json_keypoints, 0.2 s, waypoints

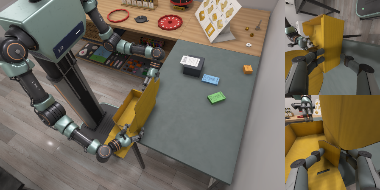R 516 -157 860, 31 90 -31, 94 -33 1, 35, tips 0 -29 145, 12 23 146, -12 23 146. L 471 74 883, -4 -76 -65, 5 65 -76, 39, tips 0 28 145, 12 -28 147, -12 -28 147. Base. Camera 810 -501 1764, -33 49 -81, 90 41 -11
{"right": {"points": [478.4, -265.0, 897.1, 490.1, -148.2, 859.9, 542.2, -166.3, 860.2], "thumb": [0.0, -29.0, 145.5], "index": [11.5, 23.2, 146.1], "middle": [-11.5, 23.3, 146.3]}, "left": {"points": [476.0, 164.8, 961.4, 472.9, 92.9, 861.0, 469.9, 54.7, 905.6], "thumb": [0.0, 27.9, 145.2], "index": [11.5, -28.3, 146.9], "middle": [-11.5, -27.9, 146.7]}, "base": [0.0, 0.0, 0.000]}

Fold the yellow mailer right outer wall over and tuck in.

{"right": {"points": [478.8, -266.1, 896.2, 484.2, -147.2, 858.9, 549.0, -169.8, 859.2], "thumb": [0.0, -38.0, 145.5], "index": [11.5, 28.3, 146.8], "middle": [-11.5, 28.2, 147.0]}, "left": {"points": [474.5, 163.9, 953.0, 470.3, 89.7, 856.3, 468.5, 60.2, 889.0], "thumb": [0.0, 28.0, 145.2], "index": [11.5, -13.1, 144.1], "middle": [-11.5, -13.7, 143.8]}, "base": [0.1, 0.1, 0.000]}
